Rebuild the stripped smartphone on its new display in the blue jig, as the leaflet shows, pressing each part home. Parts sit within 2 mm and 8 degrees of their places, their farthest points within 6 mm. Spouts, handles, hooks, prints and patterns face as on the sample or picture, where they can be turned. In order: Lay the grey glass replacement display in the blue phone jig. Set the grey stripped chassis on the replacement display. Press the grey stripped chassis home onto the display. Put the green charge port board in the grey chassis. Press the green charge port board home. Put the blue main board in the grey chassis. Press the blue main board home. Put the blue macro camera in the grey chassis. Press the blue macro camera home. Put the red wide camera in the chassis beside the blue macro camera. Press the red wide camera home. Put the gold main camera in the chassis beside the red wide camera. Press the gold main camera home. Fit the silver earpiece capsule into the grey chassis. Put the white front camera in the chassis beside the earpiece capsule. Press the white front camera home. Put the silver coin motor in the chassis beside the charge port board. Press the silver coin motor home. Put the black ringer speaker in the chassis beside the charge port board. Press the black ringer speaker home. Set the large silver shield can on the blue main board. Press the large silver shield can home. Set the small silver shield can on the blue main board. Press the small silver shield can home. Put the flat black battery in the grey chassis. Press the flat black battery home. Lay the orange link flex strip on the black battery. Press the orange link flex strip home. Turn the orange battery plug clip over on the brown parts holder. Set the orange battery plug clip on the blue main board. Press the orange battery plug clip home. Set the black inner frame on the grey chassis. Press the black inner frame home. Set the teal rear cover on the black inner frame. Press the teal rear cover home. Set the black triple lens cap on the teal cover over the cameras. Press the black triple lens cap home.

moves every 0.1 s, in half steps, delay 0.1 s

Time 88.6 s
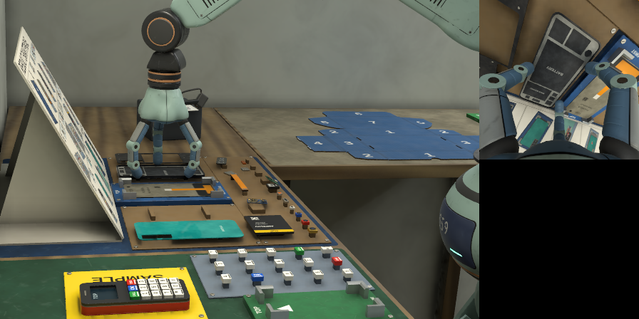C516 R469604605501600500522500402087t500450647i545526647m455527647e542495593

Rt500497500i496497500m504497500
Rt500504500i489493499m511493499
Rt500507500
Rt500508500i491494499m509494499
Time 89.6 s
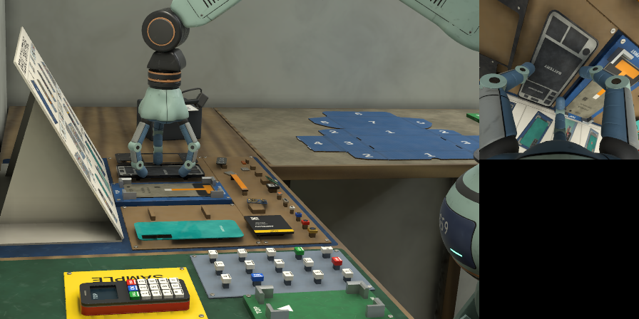C516 R469604605501600501522500402076t500449647i536523646m464524647e542495593

R504472483
R509476463499500498500
R517490437
R522498419i499492499m502492499
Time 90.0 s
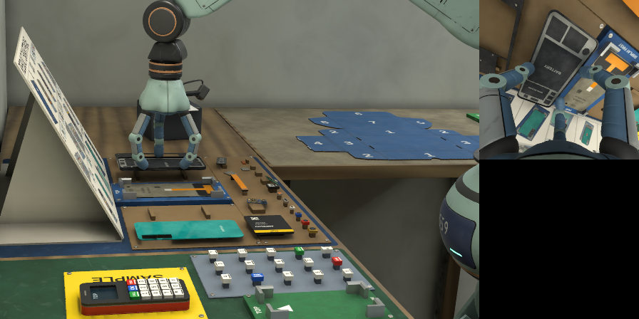C516 R471599599501600500522500402076t500449647i536523646m463523647e544491589

R522500412
R521498422497500499500
R515500443
R509500466
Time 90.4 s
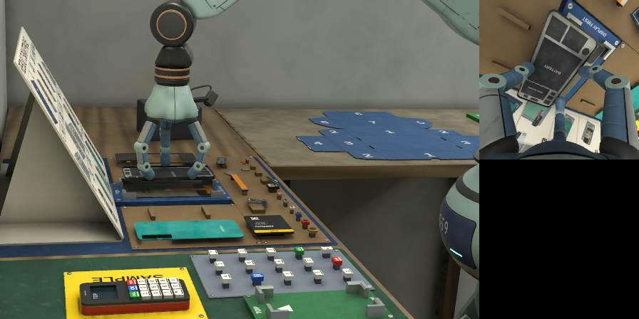C516 R475599583501600500522499402076t500448647i536523646m463523646e546488583

R505500485
hold
hold
hold
hold
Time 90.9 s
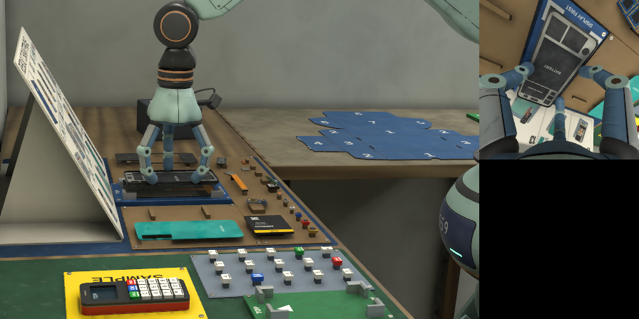C516 R476599578502600499522499402076t500448647i536523646m463523646e547487581

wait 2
R500504500503498501500
R500508500
R500512500
R498512501501500502500
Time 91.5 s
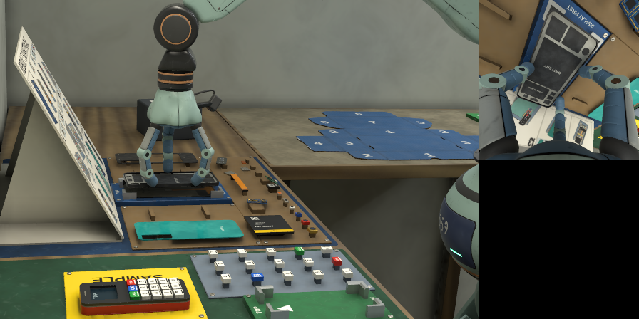C516 R476600578501600500523500403076t500448647i536523646m463523646e547487580

R498512501
R500510500
R500508500
R500510500
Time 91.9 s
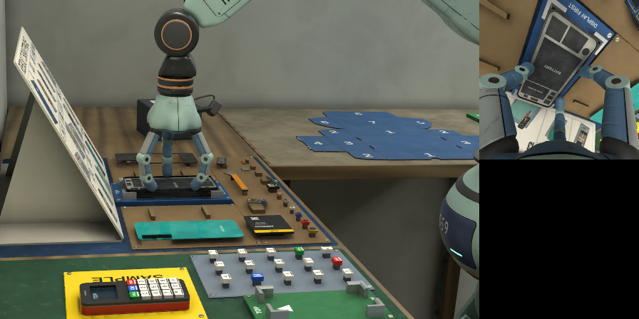C516 R476602578501600501522501403076t500448646i536523646m463523646e546488580

R500510500
R500506500i498491499m506495499
R500506500
hold
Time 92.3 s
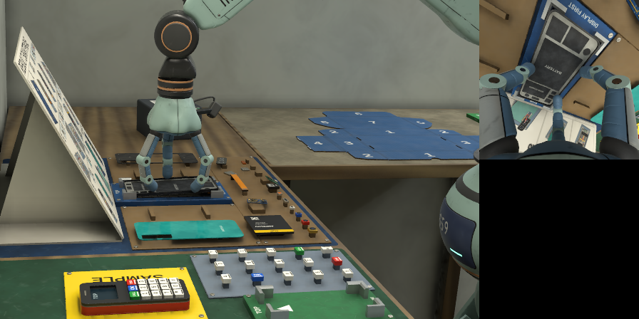C516 R476603579501600501522501402071t500449646i536524646m467517646e546489580

hold
Rt500505500i498495500m500500499
Rt500499500i499500500m499500500
Rt500498500i502501500m497501501
Rt500495500i504502500m495502502
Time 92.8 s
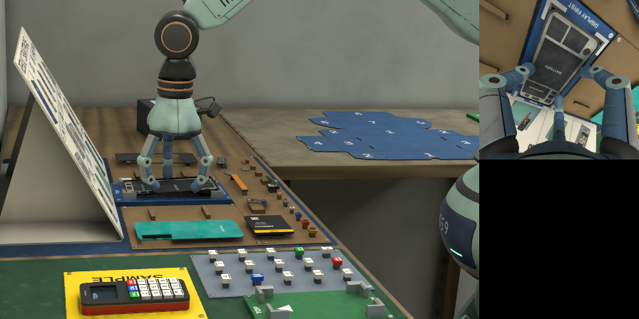C516 R476603579501600501522501402070t500449646i536524646m469517645e546489580

Rt500489500i513506500m484509502
Rt500488500i512505500m480512501
Rt500491500i510504500m477514500
Rt500501500i505501500m481513498
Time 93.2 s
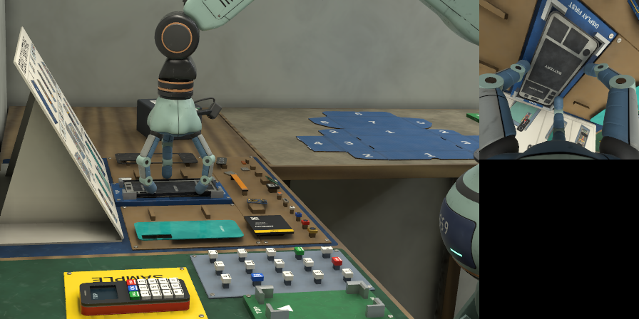C516 R476603579500600501523500403095t500438647i547529647m456524647e546489580

Rt500505500m493505499
Rm503499500
Rm506496501
hold
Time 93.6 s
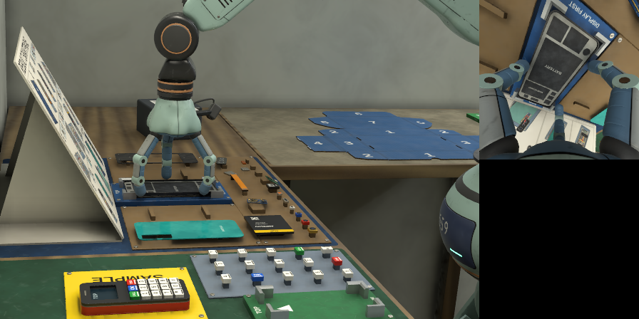C516 R476604578501600501523500403104t500441647i550529647m445532646e545489580

hold
R500494500
R500488500
R498484508503500501500
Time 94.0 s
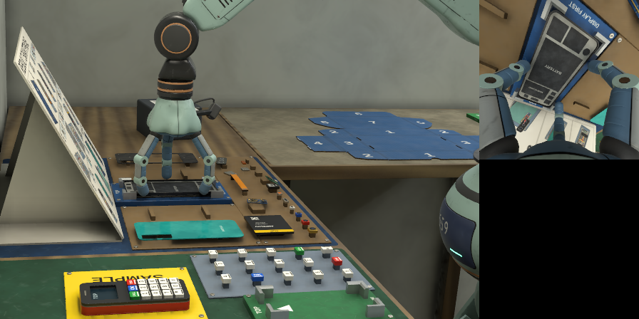C516 R476603578501600501523500403100t500442646i550529647m449529647e546488580

R496484517508500502500
R493490530514500503500
R491496541517500504500
R491500541517500504500
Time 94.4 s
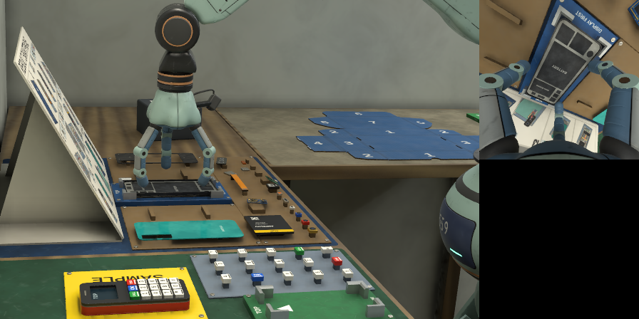C516 R475600584499600508523508403100t500442646i550529647m449529647e547487581

R493500533514500503500
R495500518
hold
hold
